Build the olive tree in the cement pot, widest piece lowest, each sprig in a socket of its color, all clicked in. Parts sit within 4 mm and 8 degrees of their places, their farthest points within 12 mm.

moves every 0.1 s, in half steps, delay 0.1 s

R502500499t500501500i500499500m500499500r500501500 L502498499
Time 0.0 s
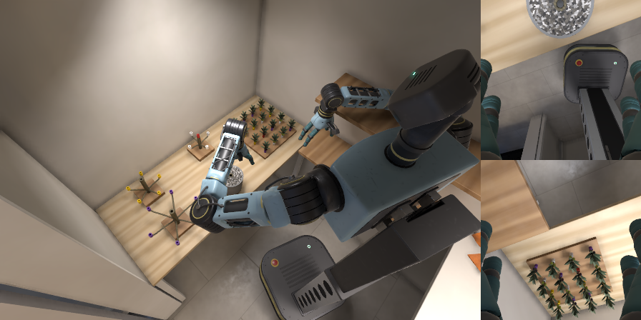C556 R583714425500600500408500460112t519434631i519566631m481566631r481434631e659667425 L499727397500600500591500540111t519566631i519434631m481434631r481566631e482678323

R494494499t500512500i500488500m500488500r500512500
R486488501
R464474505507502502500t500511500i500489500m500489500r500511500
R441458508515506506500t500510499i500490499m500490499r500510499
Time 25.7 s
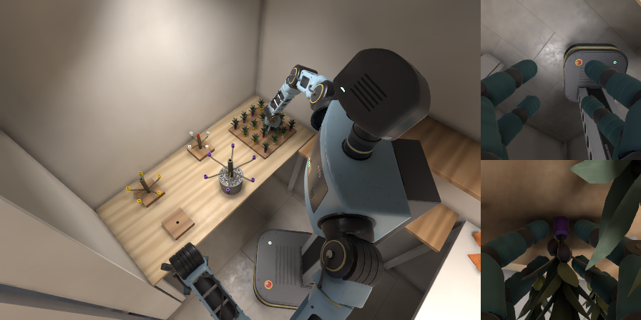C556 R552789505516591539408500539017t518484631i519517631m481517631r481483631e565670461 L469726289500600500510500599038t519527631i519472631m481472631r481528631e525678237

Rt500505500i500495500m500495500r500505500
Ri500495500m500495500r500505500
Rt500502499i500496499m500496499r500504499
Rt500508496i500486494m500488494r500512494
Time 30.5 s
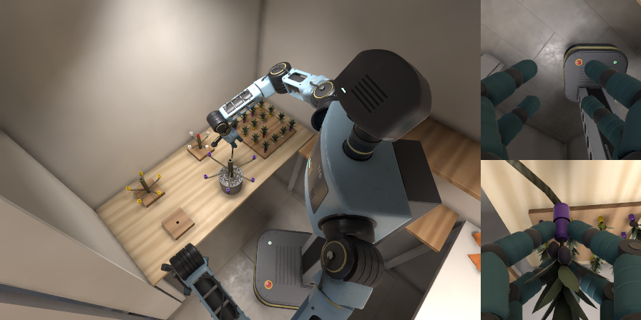C556 R497746444531591528435500576007t518489630i519512630m481506628r481494628e544665457 L469726289500600500510500599038t519527631i519472631m481472631r481528631e525678237

Rt500514494i500477488m500484491r500516491
R503494500t500509496i500484493m500491495r500509495
Rt500508497i500487495m500494497r500506497
Rt500509496i500485493m500491495r500509495
Rt500511495i500482491m500488494r500512494
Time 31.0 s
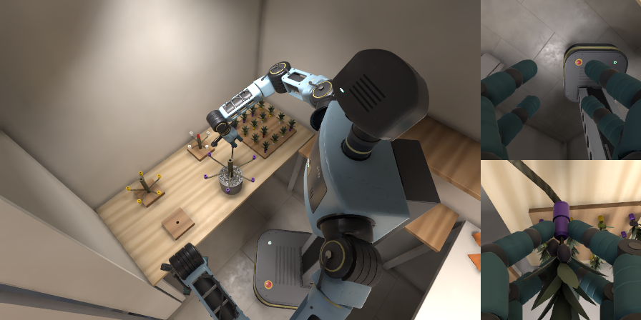C556 R497746444532591528435500576008t519488631i519513631m481506629r481494629e544665457 L469726289500600500510500599038t519527631i519472631m481472631r481528631e525678237

Rt500509496i500485493m500490495r500510495
R502498499t500503499i500495498m500497499r500503499
R502500499t500499500i500501500m500501500r500499500
Rt500497500i500504500m500504500r500496500
Rt500495500i500505500m500505500r500495500
Rt500493500i500507500m500509501r500491501
R503500500i500504500m500509502r500491502
R511492507m500508502r500492502
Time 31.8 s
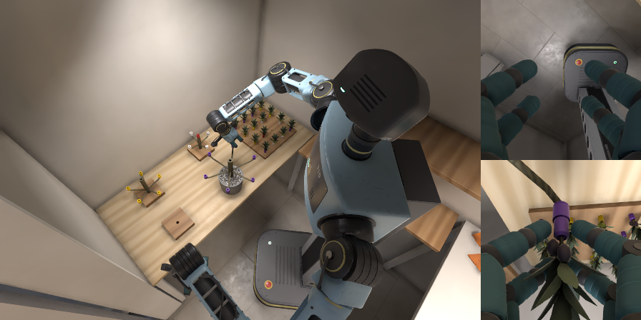C556 R497746444532591528435500576020t519482631i519518631m481512629r481488629e544665457 L469726289500600500510500599038t519527631i519472631m481472631r481528631e525678237

R521482514t500494500i500505500m500510501r500490501
R539468528t500488500i500512500m500515501r500485501
R557456537
R578458536499498498500
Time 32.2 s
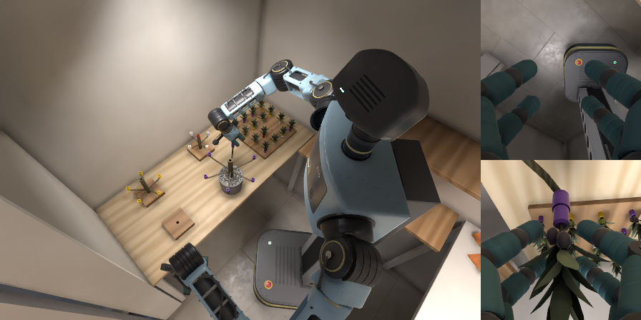C556 R501743447531591528435500576036t519473631i519525631m481525631r481475631e549661461 L469726289500600500510500599038t519527631i519472631m481472631r481528631e525678237

R597468524499496498500
R607496511499494498500
R607526501500494500500
R596564499502494499500
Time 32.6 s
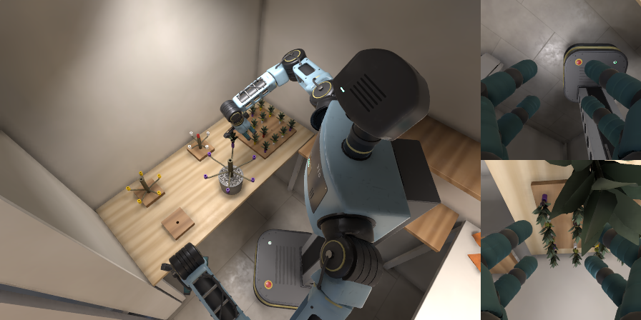C556 R515739451531591528433500574046t519469631i519531631m481531631r481469631e561654466 L469726289500600500510500599038t519527631i519472631m481472631r481528631e525678237

R578592503500492497500
R558604506e498524494
R540602509500494500500
R527582509
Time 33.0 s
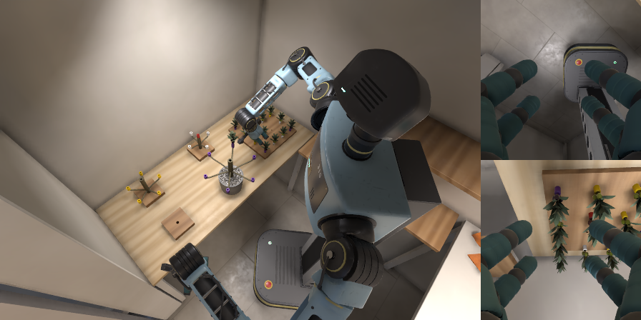C556 R526751452531590530430500572047t519469631i519531631m481531631r481469631e563656466 L469726289500600500510500599038t519527631i519472631m481472631r481528631e525678237

R518558507
R512532503
hold
hold
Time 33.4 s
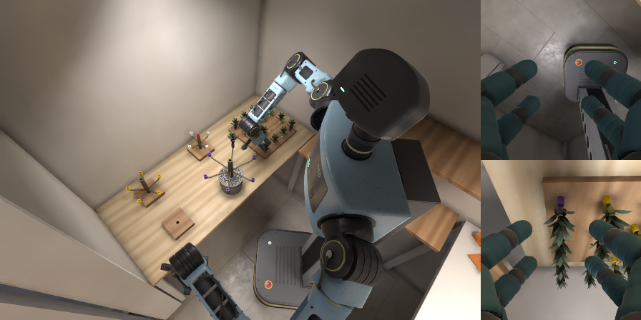C556 R529762453530590530429500571047t519469631i519531631m481531631r481469631e561660464 L469726289500600500510500599038t519527631i519472631m481472631r481528631e525678237

hold
hold
R508504507
R518512517
R528522526
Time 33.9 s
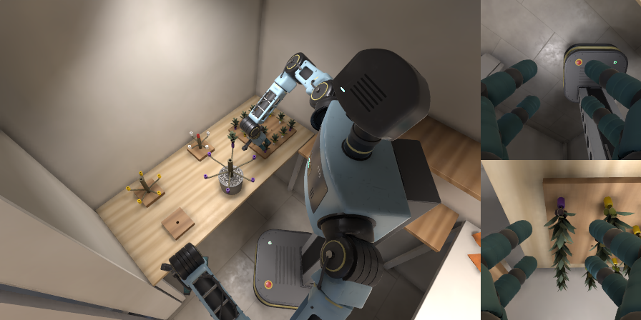C556 R530763453530591530429500571047t519469631i519531631m481531631r481469631e561660464 L469726289500600500510500599038t519527631i519472631m481472631r481528631e525678237

R534530532
R537540532
R536546530
R527554522
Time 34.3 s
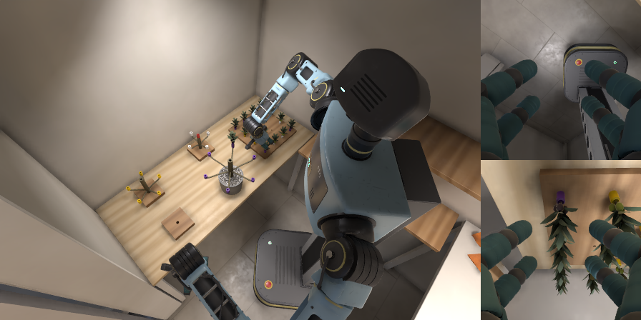C556 R535768459530591530429500571047t519469631i519531631m481531631r481469631e563661464 L469726289500600500510500599038t519527631i519472631m481472631r481528631e525678237

R518558514
R509562508
R507564502
R511564507
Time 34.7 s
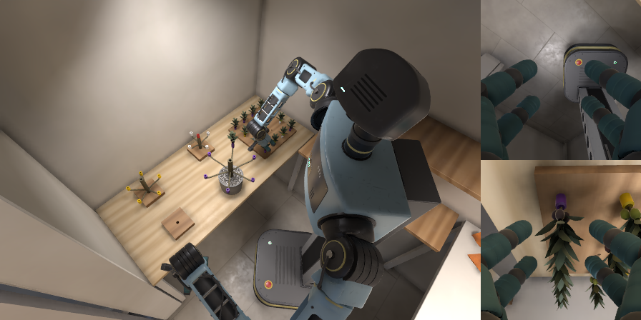C556 R537778461530590530429500571047t519469631i519531631m481531631r481469631e561666462 L469726289500600500510500599038t519527631i519472631m481472631r481528631e525678237

R517560512
R519548515
R517534515t500505500i500495500m500495500r500505500
R513522510
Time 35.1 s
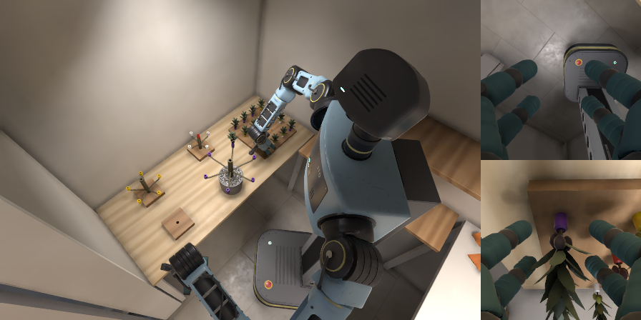C556 R539786463530590530429500571047t519469631i519531631m481531631r481469631e560671459 L469726289500600500510500599038t519527631i519472631m481472631r481528631e525678237

Rr500505500
Rt500505500i500495500m500495500r500505500
Ri500496500m500495500r500505500
Rt500505500i500496500m500495500r500505500
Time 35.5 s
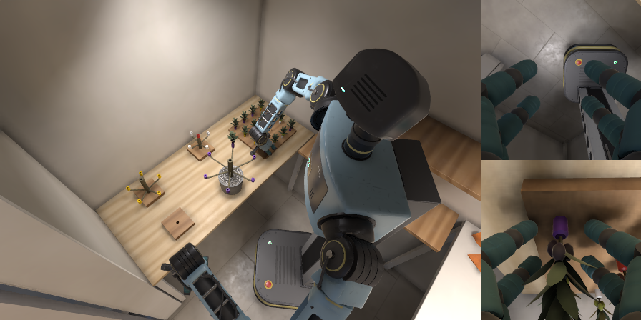C556 R540789464530591530429500571037t519474631i519527631m481526631r481474631e560672459 L469726289500600500510500599038t519527631i519472631m481472631r481528631e525678237

Rt500504500i500496500m500495500r500505500
Rt500504500i500496500m500495500r500505500
R503500500t500504500i500496500m500495500r500505500
Rt500504500i500496500m500495500r500505500
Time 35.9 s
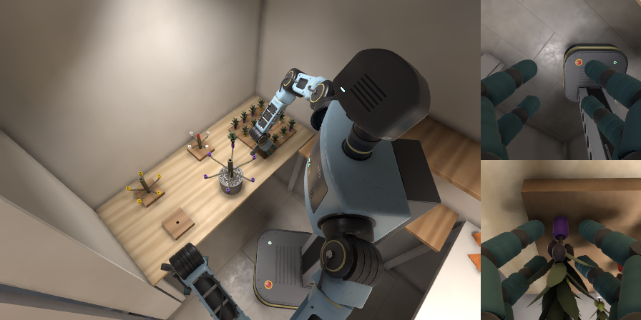C556 R541789464530591530429500571025t519480631i519521631m481520631r481480631e560673459 L469726289500600500510500599038t519527631i519472631m481472631r481528631e525678237

Rt500504500i500496500m500495500r500505500
Rt500504500i500496500m500495500r500505500
Rt500504500i500496500m500495500r500505500
Rt500504500i500496500m500495500r500505500
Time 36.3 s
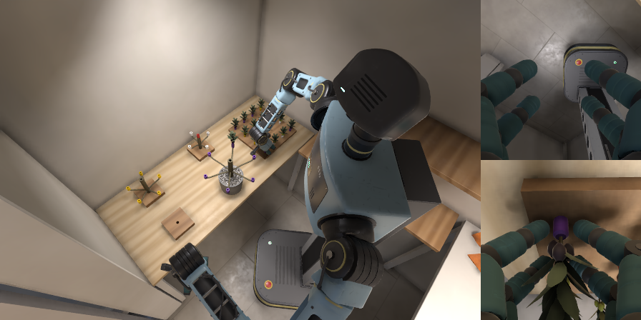C556 R541789465530591530429500571017t519484631i519517631m481514631r481486631e560673459 L469726289500600500510500599038t519527631i519472631m481472631r481528631e525678237

Rt500504500i500496500
Ri500501500m500499500r500501500
Rt500504498i500493498m500493497r500507497
Rt500508496i500486494m500487494r500513494
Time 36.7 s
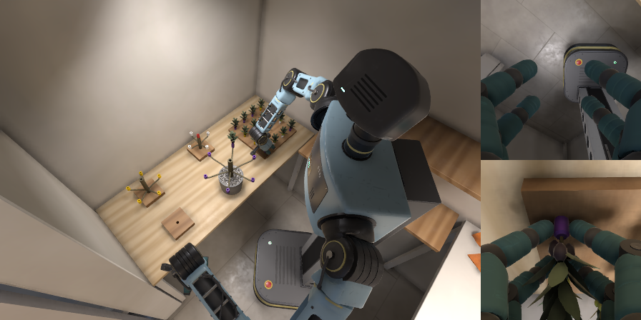C556 R541789464530591530429500571011t519487631i519515631m481510631r481490631e560672459 L469726289500600500510500599038t519527631i519472631m481472631r481528631e525678237

Rt500508496i500485494m500486493r500514493
Rt500506498i500490496m500493497r500507497
Rm500493497r500507497
hold
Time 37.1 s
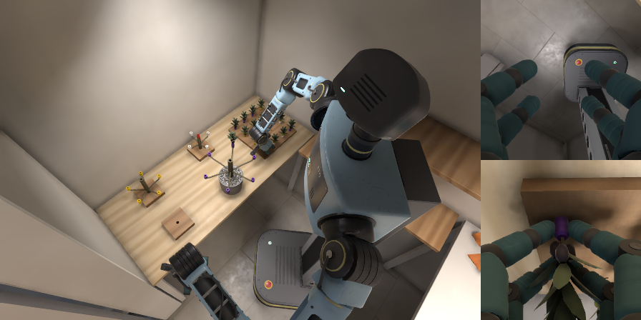C556 R541789465530591530429500571008t519489630i519513630m481506629r481494629e560673459 L469726289500600500510500599038t519527631i519472631m481472631r481528631e525678237

hold
R502486499t500509496i500485494m500488494r500512494
R502470499i500484493m500487494r500513494
R502452499t500509496
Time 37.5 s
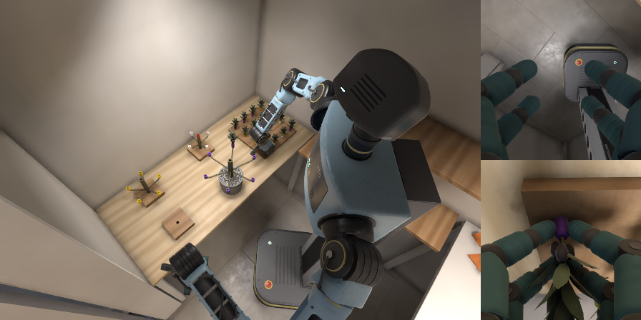C556 R541788464530591530429500571007t519489630i519512630m481506629r481494629e560671459 L469726289500600500510500599038t519527631i519472631m481472631r481528631e525678237

R500440497
R497438490t500510496i500483493m500486493r500514493
R488438479t500512494i500480490m500483490r500518490
R478428459t500515493i500478488m500480488r500520488
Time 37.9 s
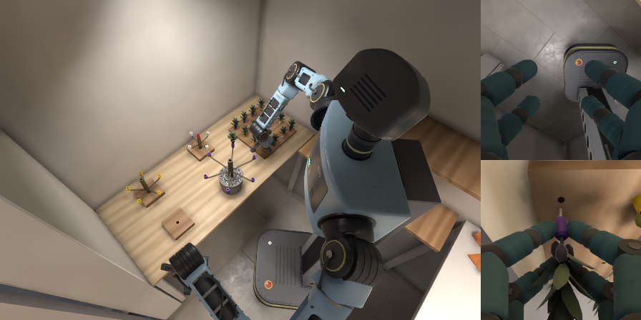C556 R541781464529591530429500571006t519490630i519511630m481506629r481494629e563666462 L469726289500600500510500599038t519527631i519472631m481472631r481528631e525678237

R468416442499502498500t500517492i500475486m500477486r500523486
R462404428499504498500t500518491i500472483m500475483r500525483
R460396422499506498500t500519490i500470481m500472481r500528481e492468509
R459392418500506500500m500473481r500527481
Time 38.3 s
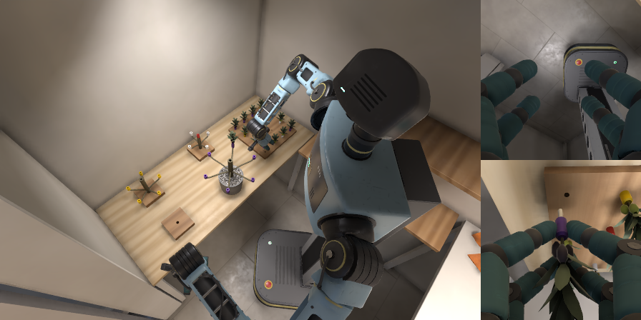C556 R536769456530591530430500571004t519491629i519511630m481505629r481495629e564661464 L469726289500600500510500599038t519527631i519472631m481472631r481528631e525678237

R461392417500506500500t500518490i500471482m500474482r500526482
R460394412500506500500t500518491i500472483m500474483
R460398412500508497500
R461408414
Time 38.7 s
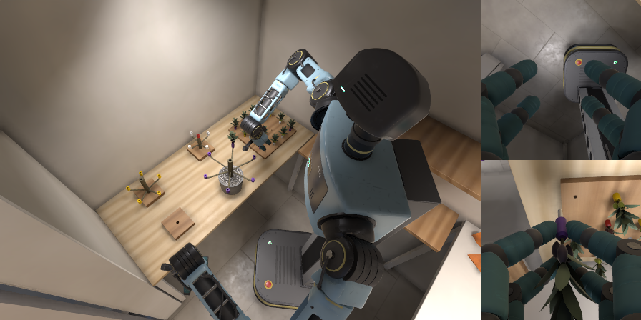C556 R530752443530591529432500573004t519491629i519511630m481505629r481495629e562657465 L469726289500600500510500599038t519527631i519472631m481472631r481528631e525678237

R463422420500506497500
R473442435t500517491i500473483m500475483r500525483
R480460452
R488478471
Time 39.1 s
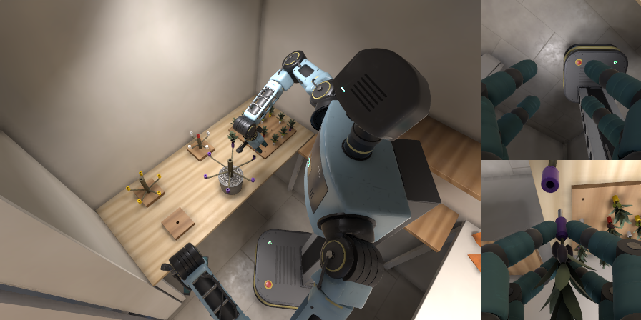C556 R524738430532591528434500576004t519491629i519511630m481505629r481495629e556659464 L469726289500600500510500599038t519527631i519472631m481472631r481528631e525678237

R496488485t500511495i500480490m500483490r500518490
Rt500506498i500488495m500491495r500510495
Rm500490495
Rt500508497i500486494
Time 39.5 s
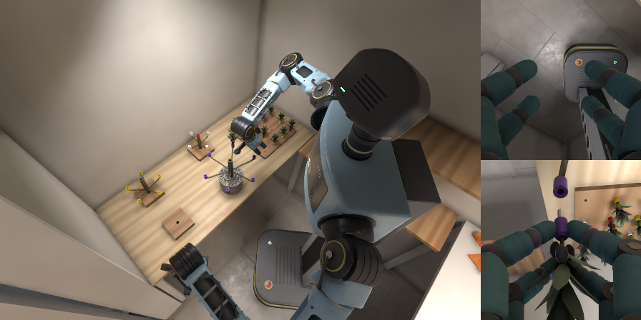C556 R523736427532590528435500576007t519489630i519512630m481506629r481495629e555659463 L469726289500600500510500599038t519527631i519472631m481472631r481528631e525678237

Ri500487494
R502502499
R500514500
R500526500
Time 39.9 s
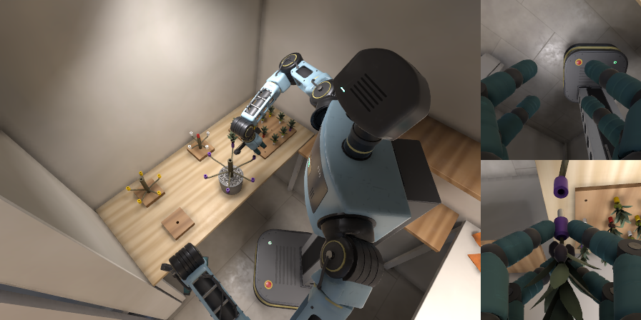C556 R522736427532590528435500576007t519489630i519512630m481506629r481495629e555660463 L469726289500600500510500599038t519527631i519472631m481472631r481528631e525678237

R500534500
R502534499
R500530497
R502526499
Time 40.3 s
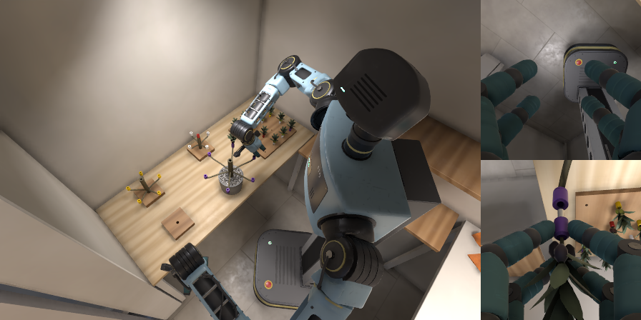C556 R522741427533590528435500576007t519489630i519512630m481506629r481495629e554662462 L469726289500600500510500599038t519527631i519472631m481472631r481528631e525678237

R502524499
R503522500
R502520499
R502518499
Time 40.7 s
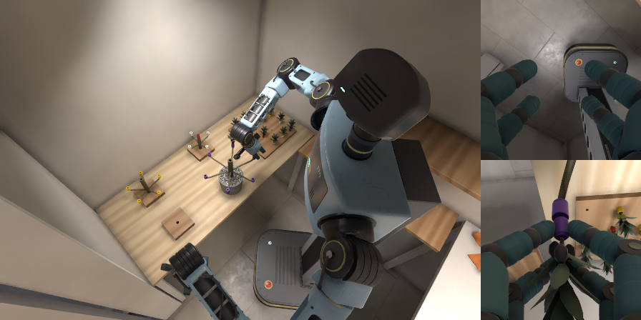C556 R522745427533590528435500576007t519489630i519512630m481506629r481495629e553664461 L469726289500600500510500599038t519527631i519472631m481472631r481528631e525678237

R501514502
R501510502t500510496i500484492m500487493r500513493
R501502502t500512495i500480491m500483491r500517491
R501494502t500515493i500476488m500479488r500521488
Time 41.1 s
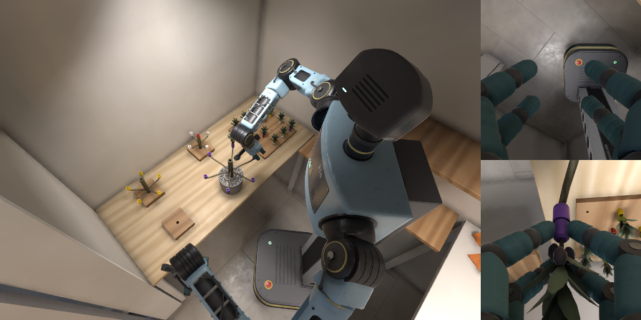C556 R522746427532591528435500576007t518489630i519512630m481506629r481495629e553664461 L470726289500600500510500599038t519527631i519472631m481472631r481528631e525678237

R501492502t501518491i500472484m500476484r500524484
Rt501520490i500470482m500473482r500527482
Rt500521489i500469481m500472481r500527481
Ri500470481m500473481
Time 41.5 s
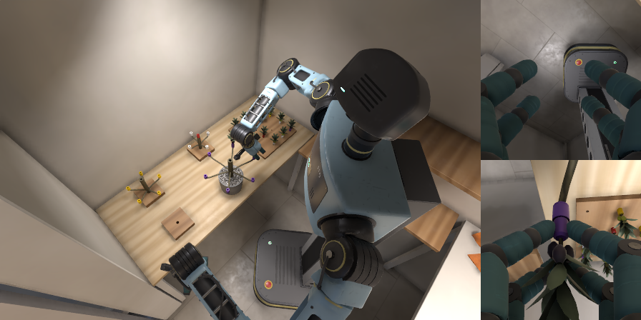C556 R522746427533590528435500576006t519489630i519511630m481505629r481495629e553664461 L469726289500600500510500599038t519527631i519472631m481472631r481528631e525678237

Rt500520489m500473482
hold
Rt500515493i500477488m500480488r500520488
R500498500t500505498i500492497m500493497r500507497
R500500500t500499500i500501500m500501500r500499500
Rt500497500i500503500m500503500r500497500
R502502499t500496500i500505500m500505500r500495500
Rt500493500i500508500m500510501r500490501
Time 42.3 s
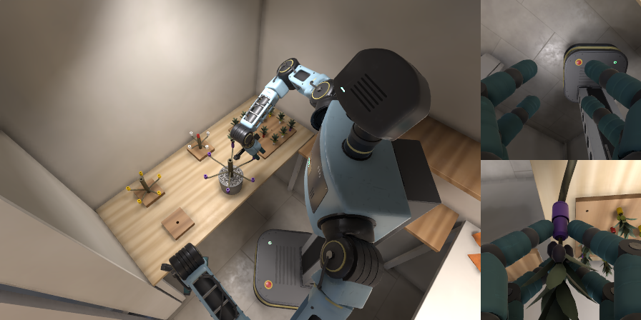C556 R522746427532590528435500576011t519486630i519514630m481508629r481493630e553664461 L469726289500600500510500599038t519527631i519472631m481472631r481528631e525678237

R504500502t500493500i500506500m500510501r500490501
R511492507t500496500i500503500m500508501r500491501
R522482516t500495501i500505501m500509501r500490501
R542464531t500489501i500511501m500514501r500485501
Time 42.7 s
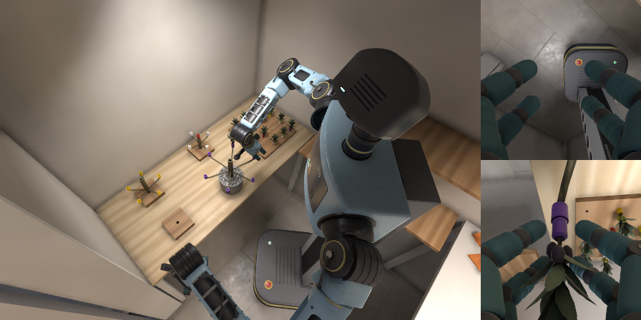C556 R523745428532590528435500576024t519480630i519520630m481517630r481483631e555663462 L469726289500600500510500599038t519527631i519472631m481472631r481528631e525678237

R559450548r500487500
R576444565500498500500
R585448581500496500500i500504500m500505500
R589466593500490500500
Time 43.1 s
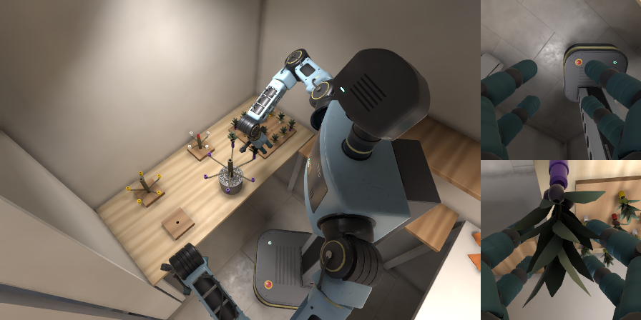C556 R531738436532591528434500575044t519469631i519530631m481529631r481470631e566651467 L469726289500600500510500599038t519527631i519472631m481472631r481528631e525678237

R589486598500484500500
R584512602502478499500i500501500
R581532602502474499500
R578548601502472499500e542460493
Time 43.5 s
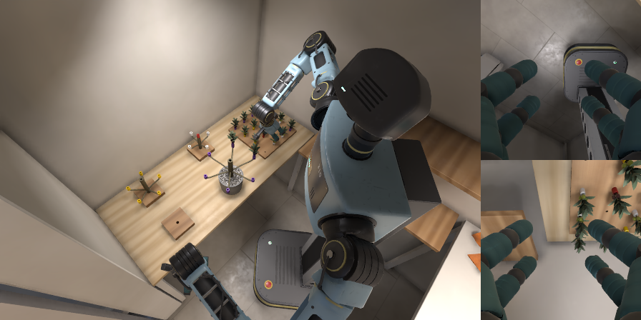C556 R543736449529591530429500571046t519469631i519531631m481531631r481469631e577640468 L469726289500600500510500599038t519527631i519472631m481472631r481528631e525678237

R576560598500470500500
R575566597500470500500
R575570594500470500500
R577570592500472500500
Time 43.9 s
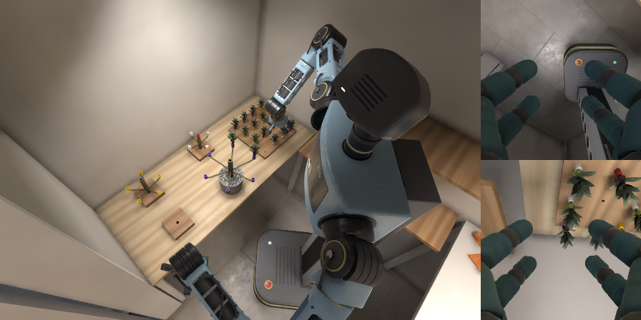C556 R554745466525591534419500559046t519469631i519531631m481531631r481469631e582634467 L469726289500600500510500599038t519527631i519472631m481472631r481528631e525678237

R574570589500472500500
R569564583500474500500
R563556572500478500500
R551542556500484500500
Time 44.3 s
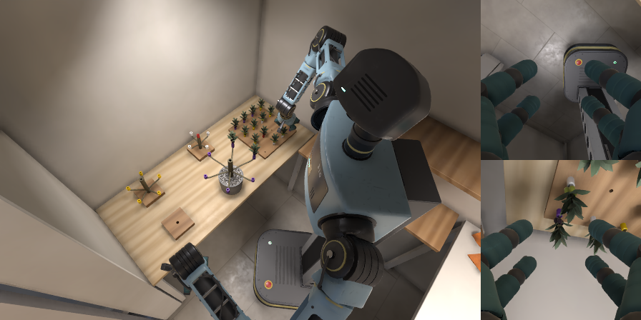C556 R566758482519591537410500544046t519469631i519531631m481531631r481469631e581636467 L469726289500600500510500599038t519527631i519472631m481472631r481528631e525678237

R538528539
R522514521501494502500
hold
hold
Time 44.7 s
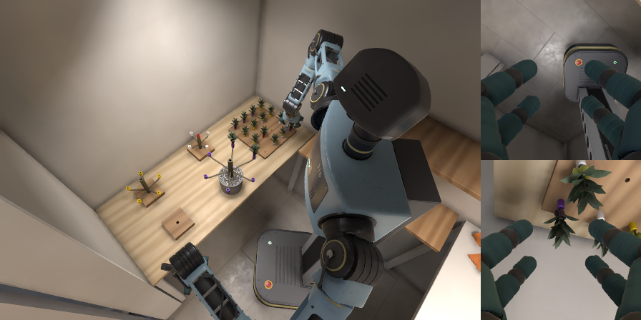C556 R572763489517591538408500539046t519469631i519531631m481531631r481469631e581638468 L469726289500600500510500599038t519527631i519472631m481472631r481528631e525678237

hold
hold
R505506509
R510512520
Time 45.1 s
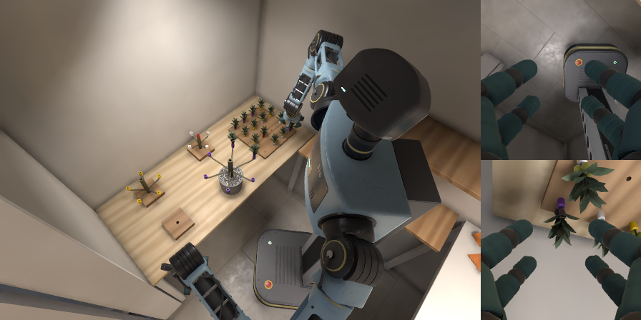C556 R572763489516591539408500539046t519469631i519531631m481531631r481469631e581638468 L469726289500600500510500599038t519527631i519472631m481472631r481528631e525678237

R516522533
R520530543
R521538544
R521546540
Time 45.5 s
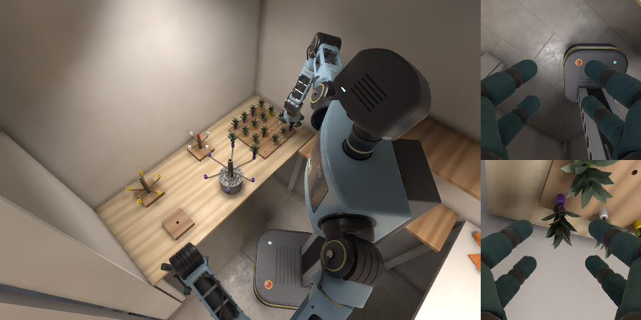C556 R574767495516591539408500539046t519469631i519531631m481531631r481469631e579642468 L469726289500600500510500599038t519527631i519472631m481472631r481528631e525678237

R515552529
R509558518
R506562508
R505564504
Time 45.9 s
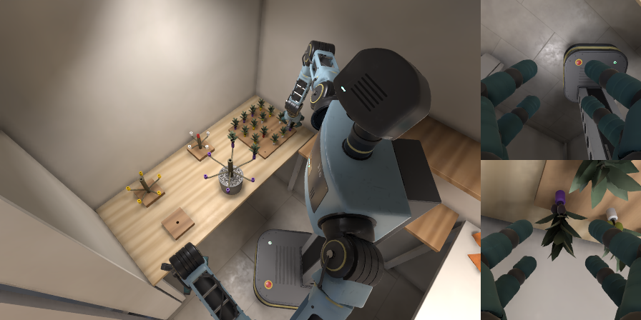C556 R576774499516591539408500539046t519469631i519531631m481531631r481469631e576649467 L469726289500600500510500599038t519527631i519472631m481472631r481528631e525678237

R506564508
R511560517
R512548519
R509534518t500506500i500495500m500495500r500505500
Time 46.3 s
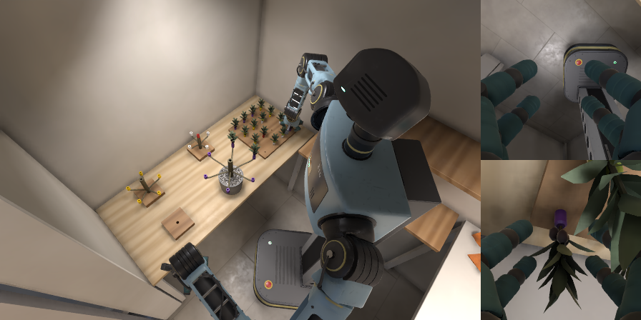C556 R577784501516591539408500539046t519469631i519531631m481531631r481469631e573660465 L469726289500600500510500599038t519527631i519472631m481472631r481528631e525678237

R507520512
R505510509i500495500m500495500
Rt500506500i500494500m500495500r500505500
Rt500506500i500494500m500495500r500505500
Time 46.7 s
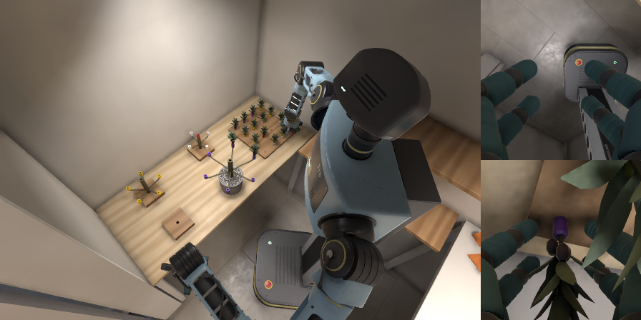C556 R578789504516591539408500539036t519474631i519527631m481527631r481473631e571665463 L469726289500600500510500599038t519527631i519472631m481472631r481528631e525678237

Rt500506500i500494500m500494500r500505500
Rt500506500i500494500m500495500r500505500
Rt500506500i500494500m500495500r500505500
Rt500506500i500494500m500494500r500505500
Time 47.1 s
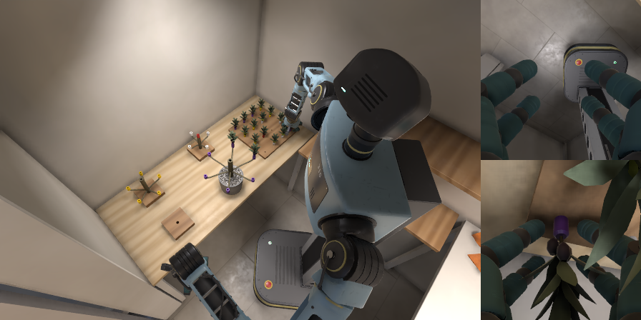C556 R578789504516591539408500539025t519480632i519521631m481522631r481478631e571665463 L469726289500600500510500599038t519527631i519472631m481472631r481528631e525678237

Rt500506500i500494500m500494500r500504501
Rt500506500i500494500m500495500r500504501
Rt500505500i500494500m500494500r500505500
Rm500495500r500506500
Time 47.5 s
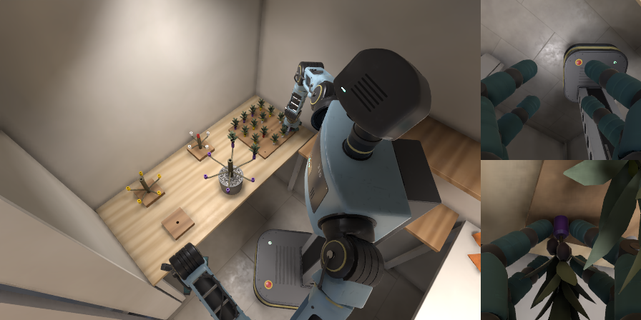C556 R578789504516591539408500539011t519487632i519514632m481515631r481483632e571665463 L469726289500600500510500599038t519527631i519472631m481472631r481528631e525678237

Rt500501499i500499499m500496500r500506499
Rt500508496i500490495m500492496r500509496
Rt500513494i500482492m500485493r500515493
Rt500514494i500481491m500485492r500514493
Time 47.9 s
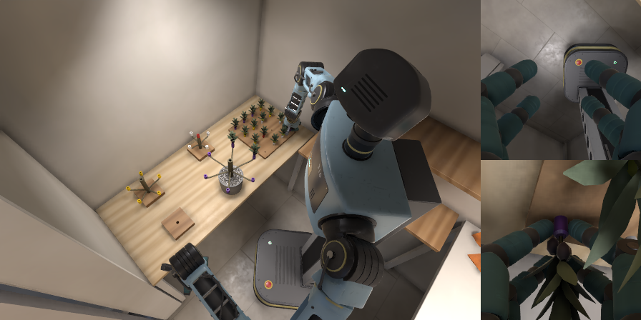C556 R578789504516591539408500539008t519488631i519513631m481508630r481491630e571665463 L469726289500600500510500599038t519527631i519472631m481472631r481528631e525678237

Rt500510497i500485494m500493497r500506497
Rt500508497i500487495m500496498r500504498
R502498499
R502486499t500507497i500488495m500497498r500503498
